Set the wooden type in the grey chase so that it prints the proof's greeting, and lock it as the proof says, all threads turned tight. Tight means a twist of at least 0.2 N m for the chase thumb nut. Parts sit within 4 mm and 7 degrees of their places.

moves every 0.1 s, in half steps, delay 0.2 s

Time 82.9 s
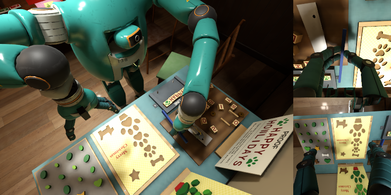C558 R454599292500600501578500563126t500425646i512574647m488574647e380537298 L530645301500600500417500444004t500511645i512491646m488490646e543566372

L495482528500524500500
L493482554500548500500
L488490581500570500500
L485498601500588502500
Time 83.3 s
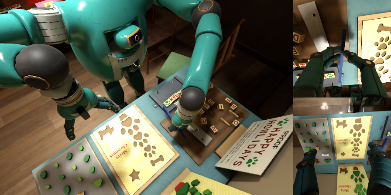C558 R454599293500600501578500563126t500425646i512574647m488574647e380537298 L529642308501600500408501462004t500511645i512491646m488490646e550562376

L482502615500600502500
L480508619500604502500i500506498m500507497
L480512619502604500500e547484558
L480516619502602500500e539488554
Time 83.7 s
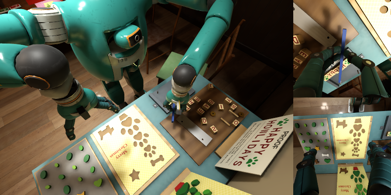C558 R454599293500600501578500563126t500425646i512574647m488574647e380537298 L526642328500600499403501523004t500511645i512491646m488490646e561557386

L482516611502596502500e533494548
L484518583502572502500e522500535
L489518553502546502500e513506517
L495514524500524500500
